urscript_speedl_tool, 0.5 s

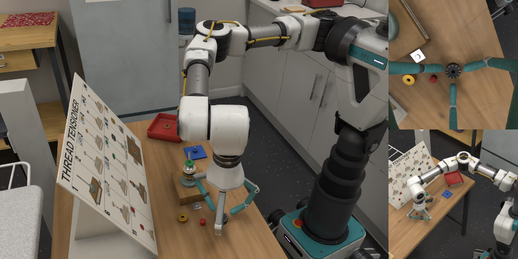R 73 645 509, 0 100 0, 75 0 -67, 41, tips 0 -27 168, 24 14 168, -23 13 167. Camera 640, 1 58 81, 100 -1 0

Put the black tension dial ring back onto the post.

speedl(in_tool([0.002, -0.002, 0.028, 0.00, 0.00, 0.00]), a=5)
rq_move(194)
set_thumb([0.000, 0.000, 0.000])
set_index([0.000, 0.000, 0.000])
set_middle([0.000, 0.000, 0.000])
